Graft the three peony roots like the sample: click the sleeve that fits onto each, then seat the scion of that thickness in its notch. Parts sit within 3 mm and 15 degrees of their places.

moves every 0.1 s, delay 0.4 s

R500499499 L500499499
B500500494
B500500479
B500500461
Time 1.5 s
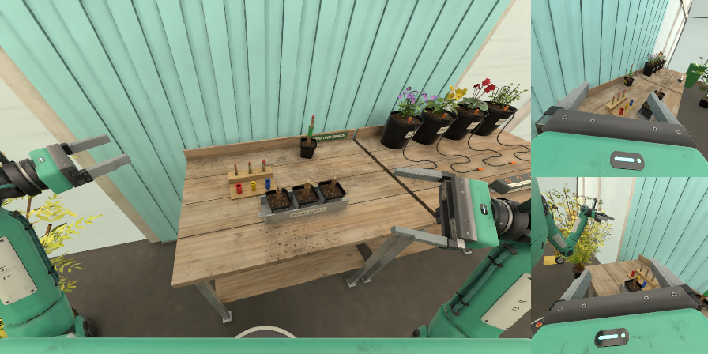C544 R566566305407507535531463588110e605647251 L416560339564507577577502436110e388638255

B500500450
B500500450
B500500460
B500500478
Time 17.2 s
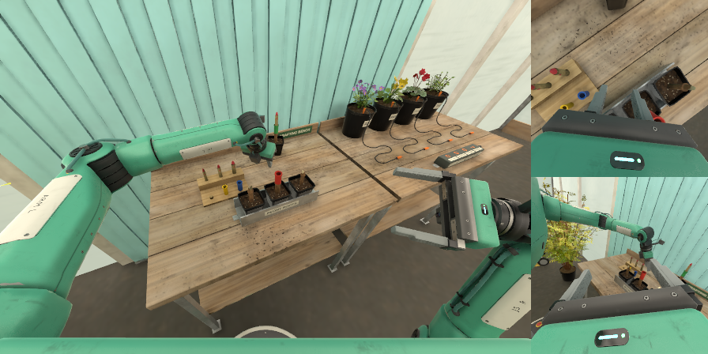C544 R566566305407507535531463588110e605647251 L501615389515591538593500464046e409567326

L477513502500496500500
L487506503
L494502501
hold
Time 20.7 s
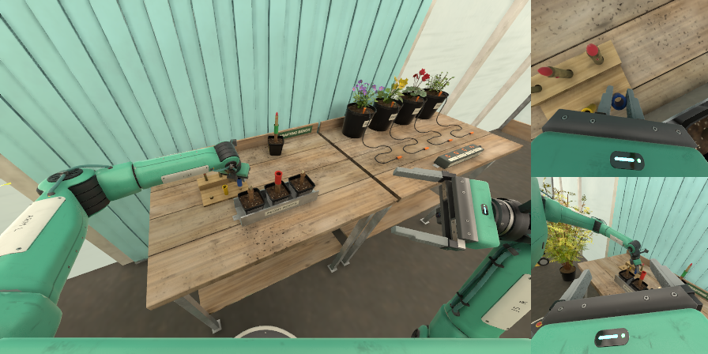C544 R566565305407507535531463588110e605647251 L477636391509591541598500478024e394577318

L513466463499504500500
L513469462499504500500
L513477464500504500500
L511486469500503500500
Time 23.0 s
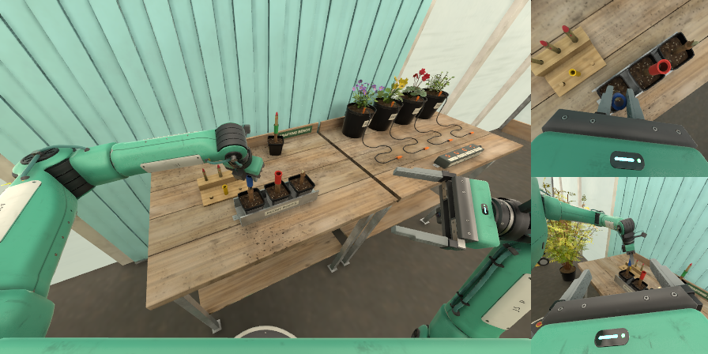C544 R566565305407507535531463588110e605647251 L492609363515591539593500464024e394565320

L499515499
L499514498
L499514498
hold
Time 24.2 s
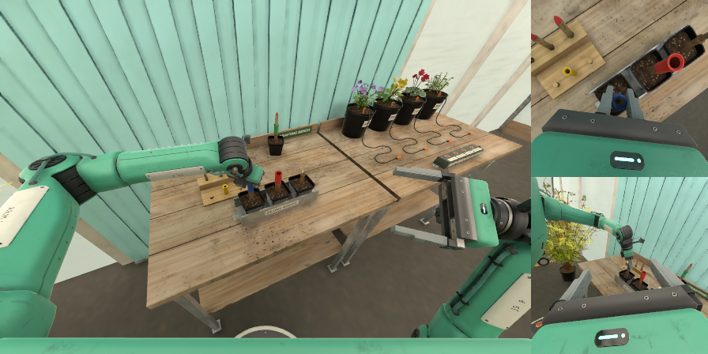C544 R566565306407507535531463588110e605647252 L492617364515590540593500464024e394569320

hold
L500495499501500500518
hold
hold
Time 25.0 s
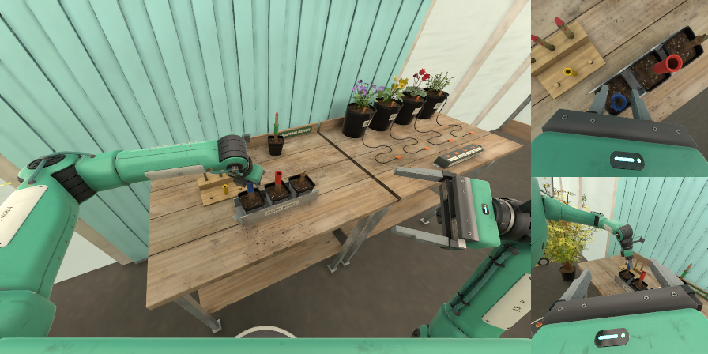C544 R566565305407507535531463588110e605647251 L492615363515590540593500464042e394568319

L488472508500498500500
L476479517499496500500
L468499522499494500500e485498491
L466518524500493500504e485506490
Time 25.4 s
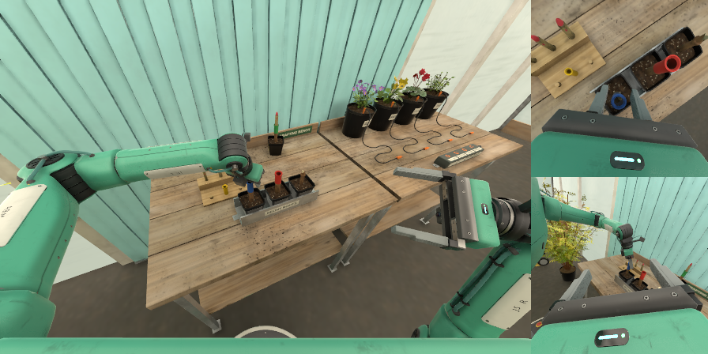C544 R566565305407507535531463588110e605647251 L492613363515590540593500464042e394567319

L468531523500493500500e488512491
L471536521500493500500
L474537518500493500500
L475536517500493500500
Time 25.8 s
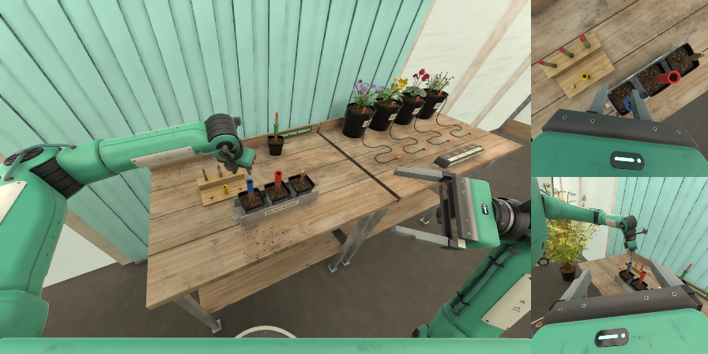C544 R566565305407507535531463588110e605647251 L484606370513591540595500469042e389563317

L478530515500494500500
L481524513500495500503
L485514510500496500500
L490507506
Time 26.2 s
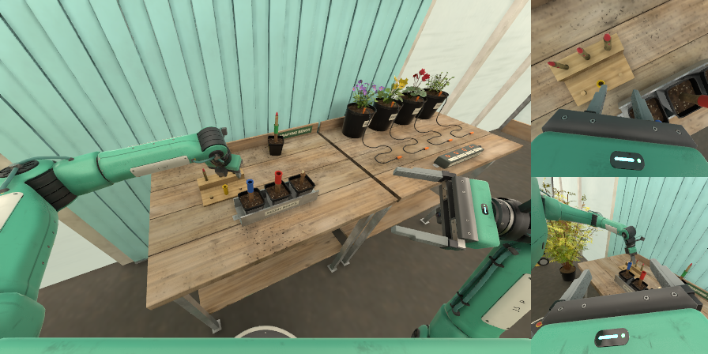C544 R566565305407507535531463588110e605647251 L471621379509591540598500479046e384569313

L495502503
hold
hold
hold
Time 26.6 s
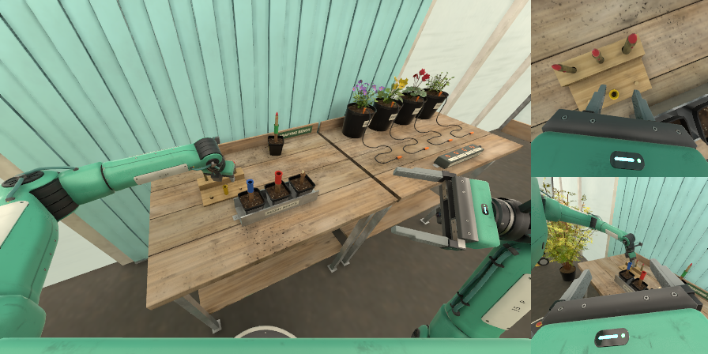C544 R566565305407507535531463588110e605647251 L463632385506591540599500486049e383574311

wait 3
L500514498
L500528498500500500487
L499532498
L499525499e504510500
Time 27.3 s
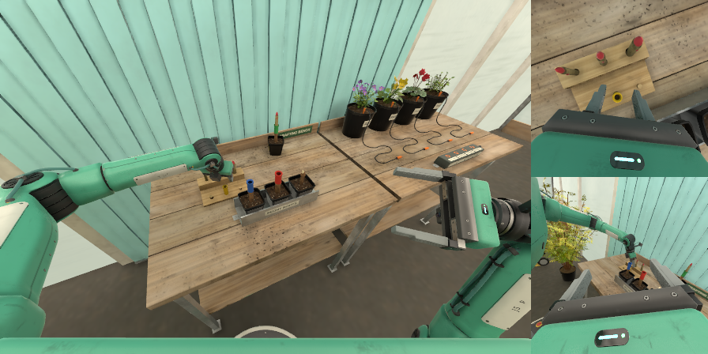C544 R566565305407507535531463588110e605647251 L462633386505591541599500487049e382575311

L500514498e503504501
L500503499
L500499499
L500499499500500500464
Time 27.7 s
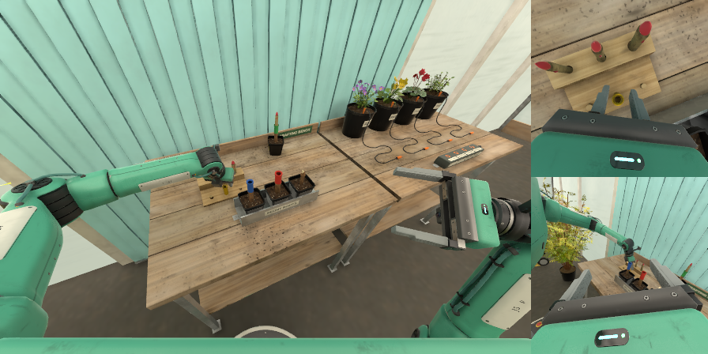C544 R566565305407507535531463588110e605647251 L462642386505591540599500487036e383579310

hold
hold
hold
hold
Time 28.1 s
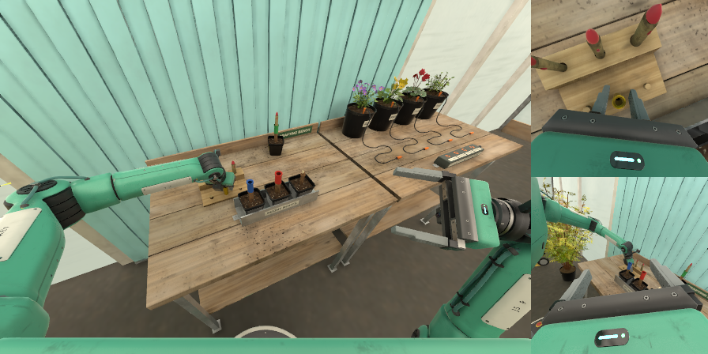C544 R566565305407507535531463588110e605647251 L462646386505591541599500487036e384580310

hold
L500486500
L504472501
L516465506500503500500
L530466512500506501500
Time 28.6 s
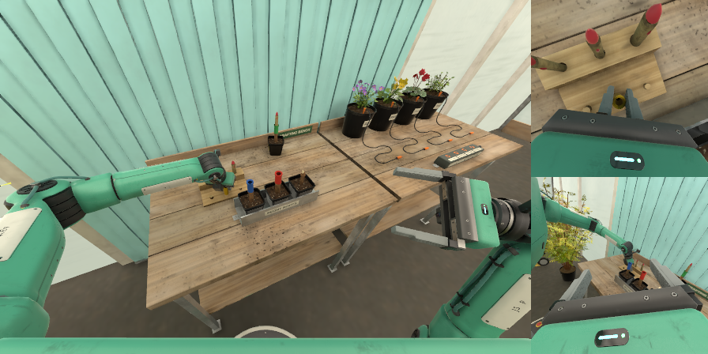C544 R566565305407507535531463588110e605647251 L462646386505591540599500487022e384580310

L539468514500507501500
L543470511500508500500
L545472507501508499500
L546473504501508499500e533486518
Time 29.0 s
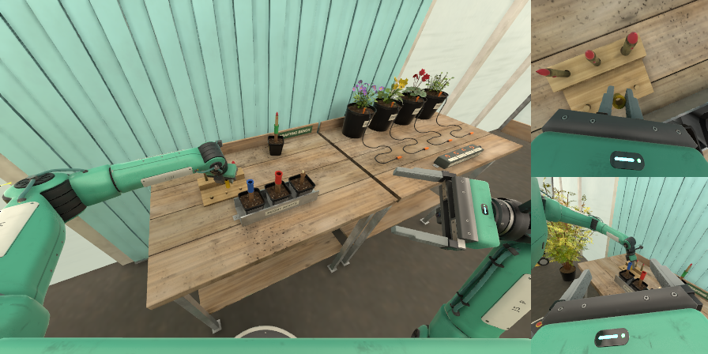C544 R566565305407507535531463588110e605647251 L467635388507591540599500484022e385577312

L547474500500509500500
L547475498500509500500
L547477494501508500500
L547478491501508500500
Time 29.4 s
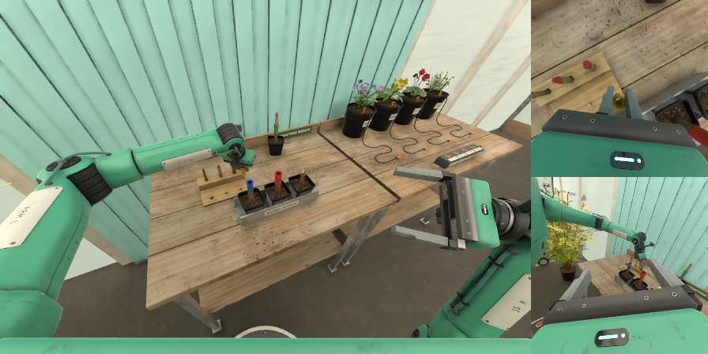C544 R566565305407507535531463588110e605647251 L485623393511591539596500473022e398572321

L548479488500508500500
L548481484500508500500
L547484482500508499500
L545486482500508499500
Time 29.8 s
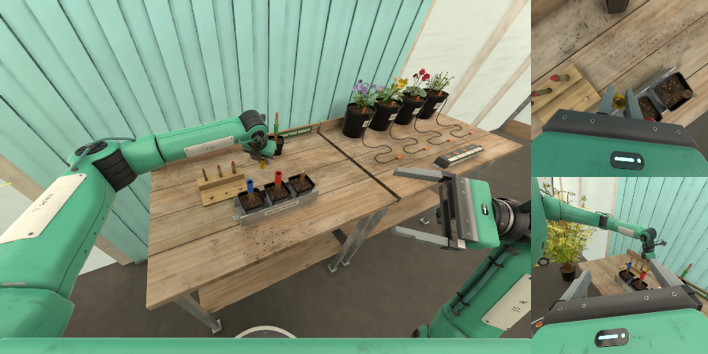C544 R566566305407507535531463588110e605647251 L506613391516591538592501461022e412566327

L538491484500507500500
L531495487500505500500
L521498491500503500500
L513500495
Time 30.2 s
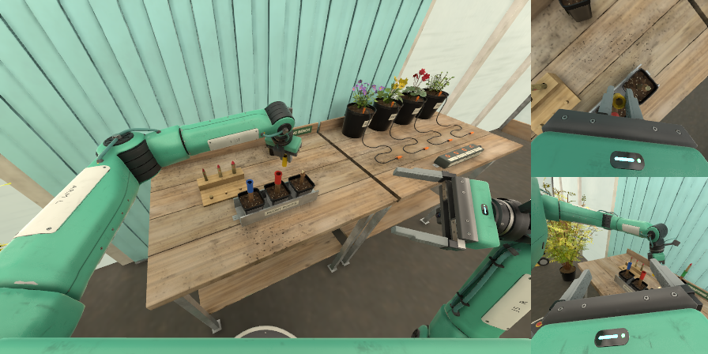C544 R566566305407507535531463588110e605647251 L527605385520591535586500450022e427562331

hold
hold
L499499499
hold
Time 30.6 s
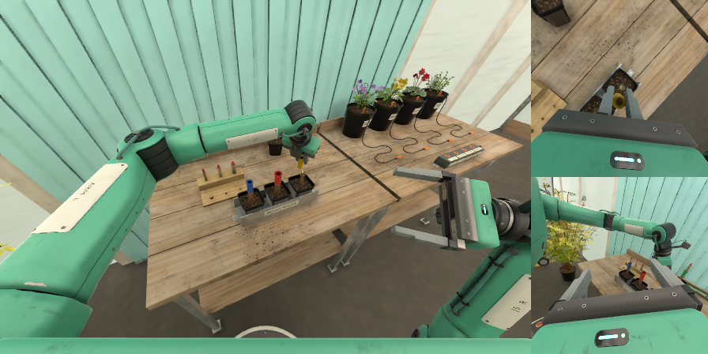C544 R566566305407507535531463588110e605647251 L539604381522591534583501444022e438561332

hold
hold
hold
hold
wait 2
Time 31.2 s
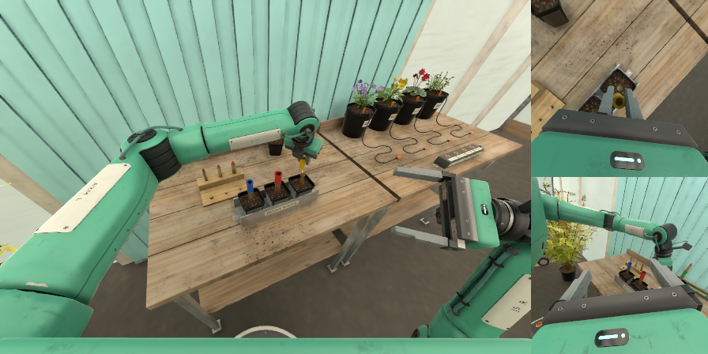C544 R566566305407507535531463588110e605647251 L540604381522591534583500444022e440561332

L497499499
hold
hold
hold
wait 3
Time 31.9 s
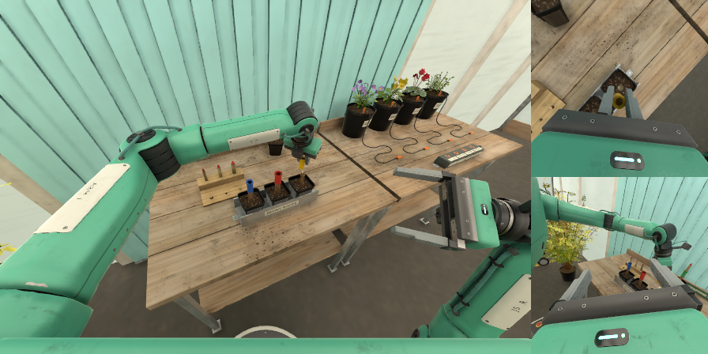C544 R566566305407507535531463588110e605647251 L540604381522591534583500444022e439561332

L505504504
L511509509
L510511507
L504509503
L499508500
L498508499
L498509499
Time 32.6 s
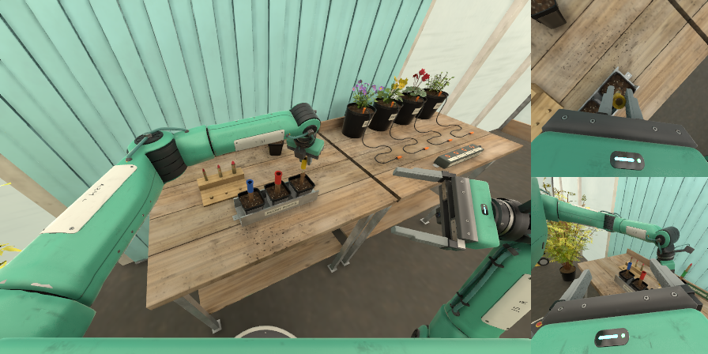C544 R566566305407507535531463588110e605647251 L543607383522592533583500444022e443562332

L499510499
L499512499
L499513499
L499513499
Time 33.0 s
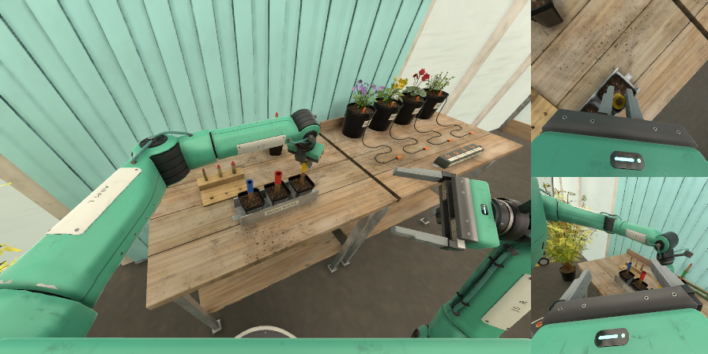C544 R566565305407507535531463588110e605647251 L543611384522591534583500444022e444564332

L499514498
L499515498
hold
hold
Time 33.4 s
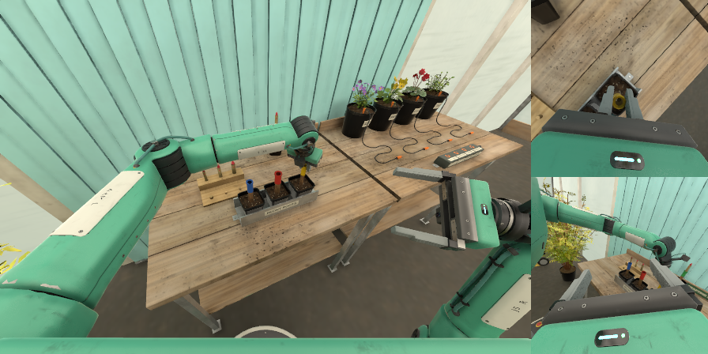C544 R566565305407507535531463588110e605647251 L544616384523591534583500444022e444567332

hold
L499504499
L499497499
L500495499
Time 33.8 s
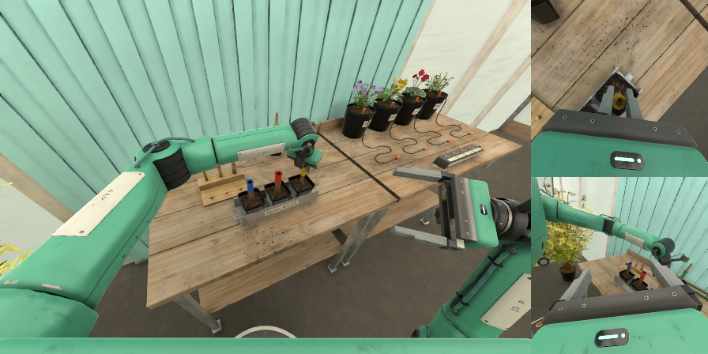C544 R566566306407507535531463588110e605647252 L544617385523591535583501444021e444568332

hold
hold
hold
L500495499501500500518
hold
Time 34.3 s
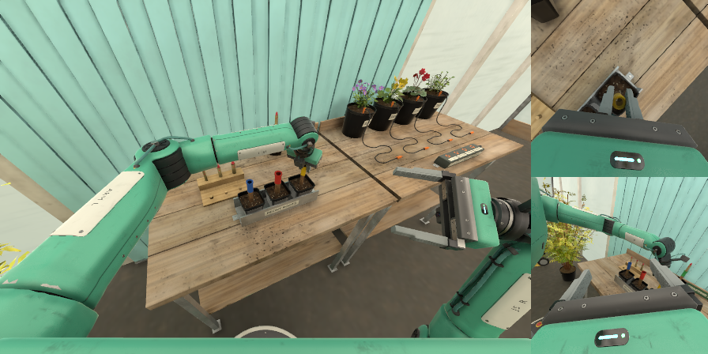C544 R566565305407507535531463588110e605647251 L543616384522592534583500444021e444567331

L499497498500500500500
hold
L498497499
L499484499
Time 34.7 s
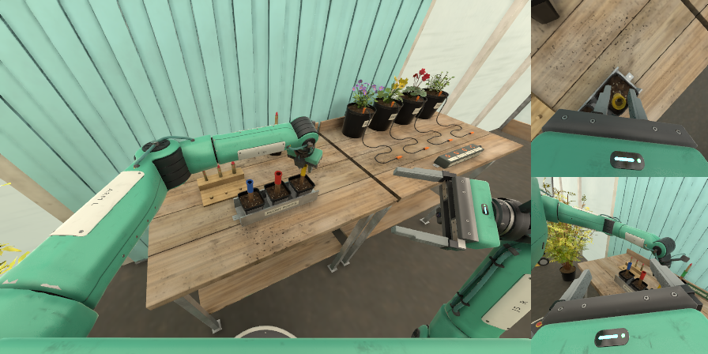C544 R566565305407507535531463588110e605647251 L544616384522591534583501444039e444567331

L496471500
L481470501
L462476503500499499500
L450485506
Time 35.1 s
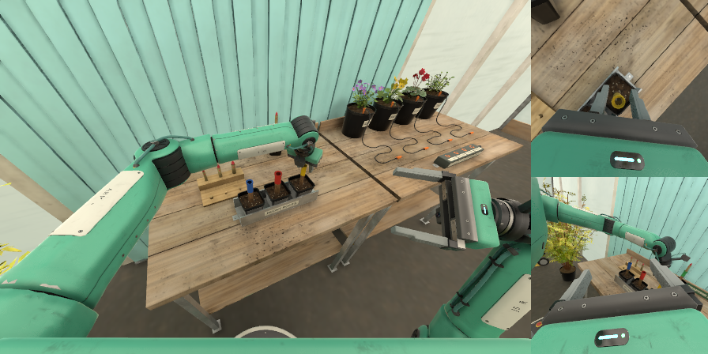C544 R566566305407507535531463588110e605647251 L543615384522591534583501444039e444567331

L446492506500499500500
L446496506500498500500
L447498506
L446501506500499500500
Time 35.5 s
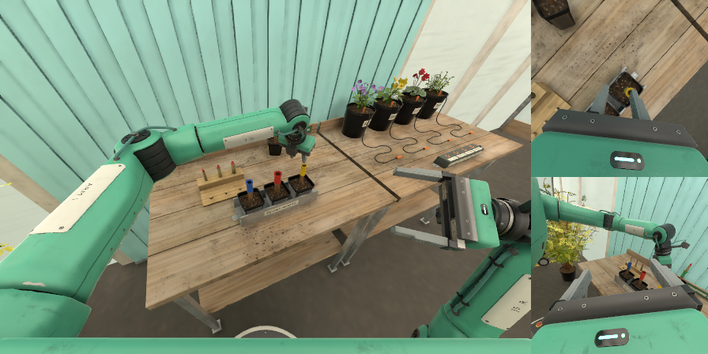C544 R566566305407506535531463588110e604647251 L533603385523591535583500445039e436562332

L446502506500499500500
L446503506500498500500
L446504506
L446505506500499500500
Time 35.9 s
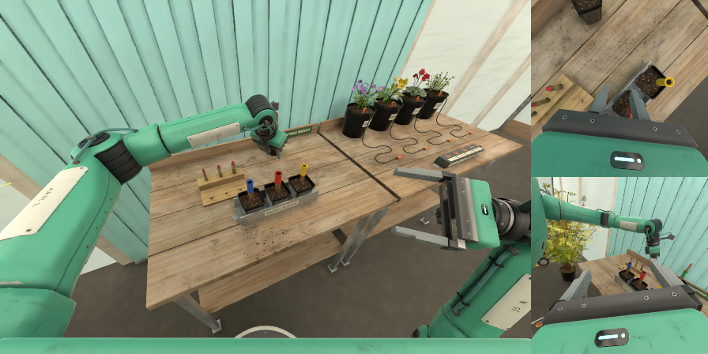C544 R566565305407507535531463588110e605647251 L510602388522591535584500446039e417562329

L447506506500498500500e465502481
L448509506
L448511506500499500500
L448514506500498500500
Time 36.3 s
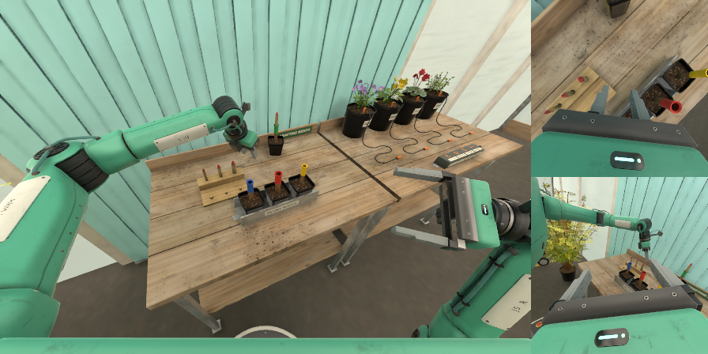C544 R566565305407507535531463588110e605647251 L487604392521591536585500448039e399563322

L449515506
L452520505500499500500
L457522505501499500500
L466522504
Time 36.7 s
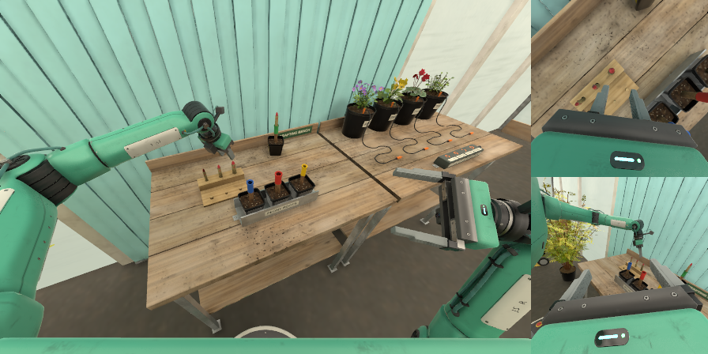C544 R566566305407507535531463588110e605647251 L464609395521591536587500450039e385565314

L476519502500499500500
L487514501
L493508500
hold
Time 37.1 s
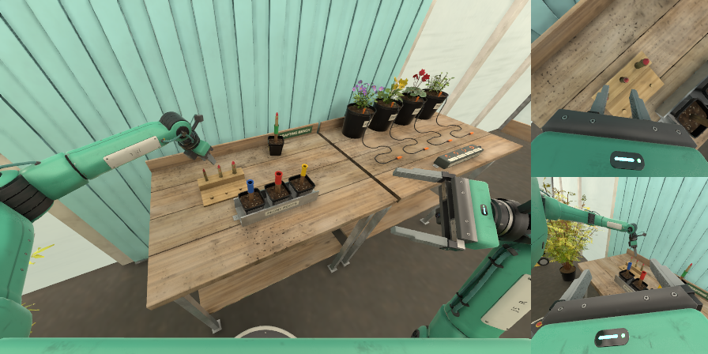C544 R566566305407507535531463588110e605647251 L445618397520591537587500452039e375569306

hold
hold
hold
hold
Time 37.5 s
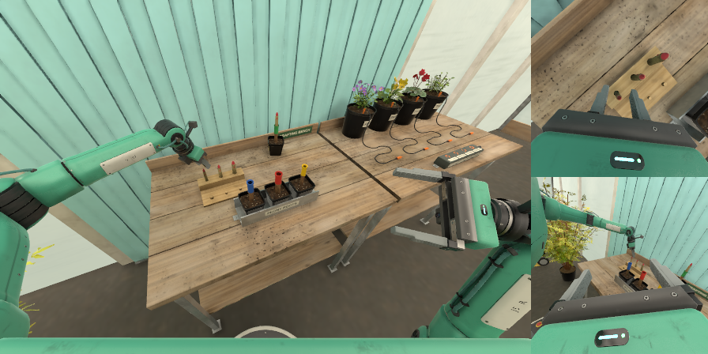C544 R566566305407507535531463588110e605647251 L439624398520591537588500452039e372572303

L502499499
hold
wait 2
L500509499
L501520498
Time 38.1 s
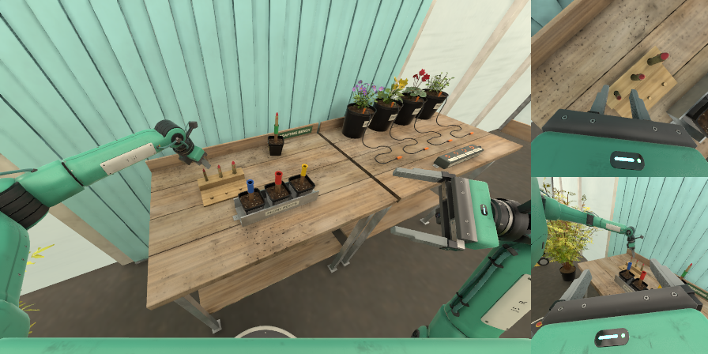C544 R566566305407507535531463588110e605647251 L440623398520591537588500452039e373572303

L501526498
L500525499501500500488e503509501
L500521499e502505501
L500516499e503507501
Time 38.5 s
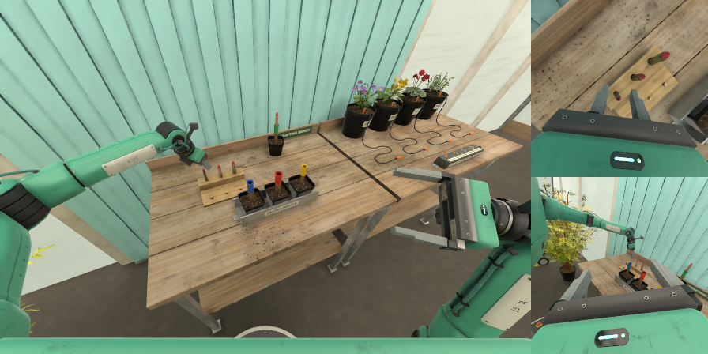C544 R566566305407507535531463588110e605647251 L440626398520591537588500452039e373573303

L500508499e503504502
Le502502501
hold
L500499498500500500482
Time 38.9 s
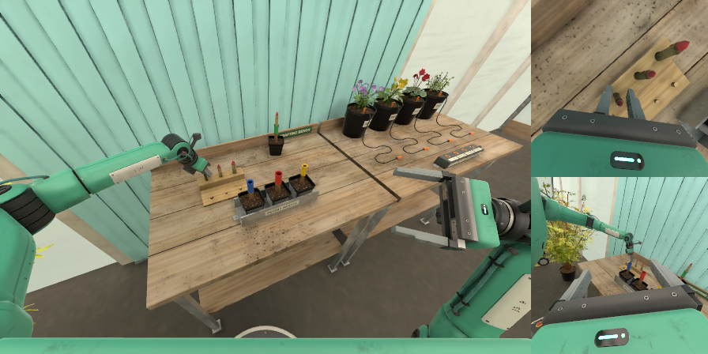C544 R566565305407507535531463588110e605647251 L440636398520590538588500452027e373576303

hold
hold
hold
hold
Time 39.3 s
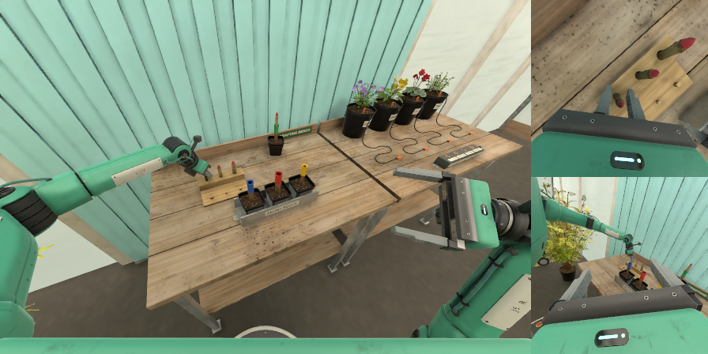C544 R566566305407507535531463588110e605647251 L440638398520590538588500452023e374577303

L500499499500500500497
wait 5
L499499500
hold
L500499499
hold
L500497499
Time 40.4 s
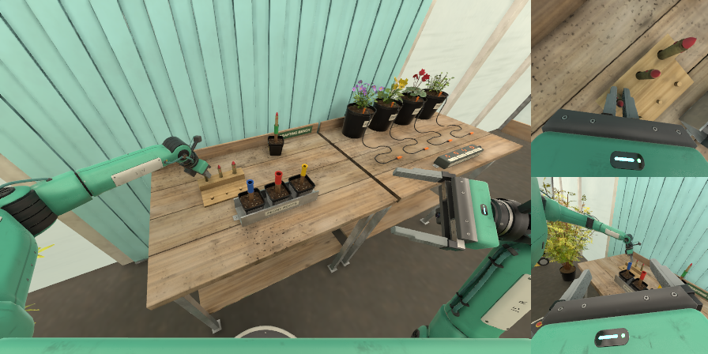C544 R566566305407507535531463588110e605647251 L440638398520590538588500452011e374577303

L500487499
L501475499
L505467497
L512465496500499500500
L527467494500497500500
L541470491500495500500
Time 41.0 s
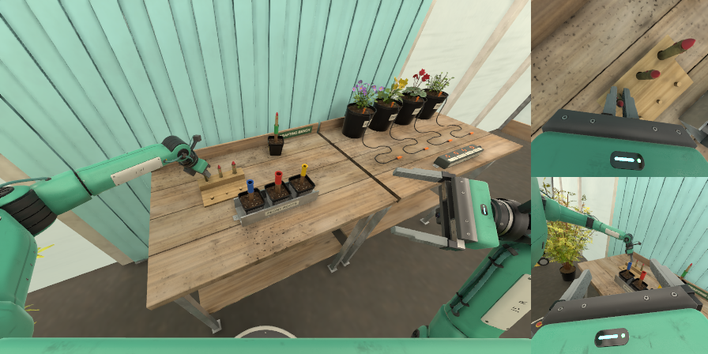C544 R566566305407507535531463588110e605647251 L440636398520590538588500452011e373577302

L548473490500494500500
L550475490500493500500e526488523
L550478489500493500500
L551478488500494500500
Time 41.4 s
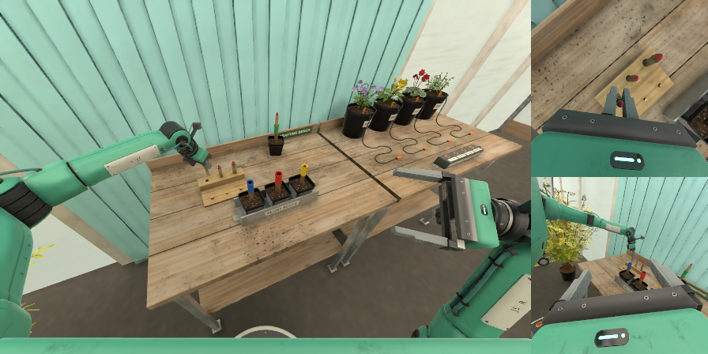C544 R566566305407507535531463588110e605647251 L446622397519590538589500454011e375572305

L551479488500494500500
L551480489500494500500
L552481489500494500500
L551482489500493500500
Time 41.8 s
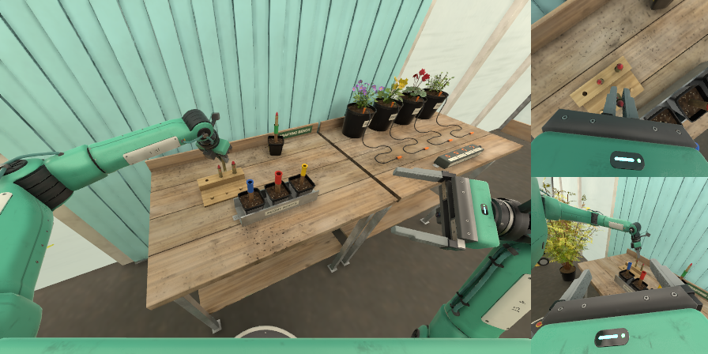C544 R566565305407507535531463588110e605647251 L466612393516590540593500463011e384567313

L551482488500493500500
L551483488500494500500
L552484488501494500500e547487513
L551484489501494500500
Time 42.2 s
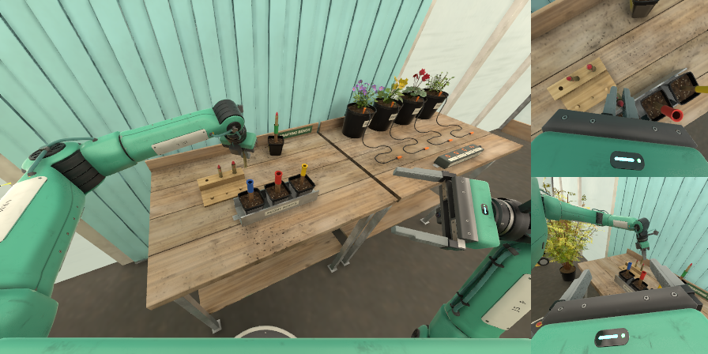C544 R566565305407507535531463588110e605647251 L489603388512591541596500472011e400563323

L551486488500494500500
L551489488500494499500
L545493490500495499500
L536495492501496500500
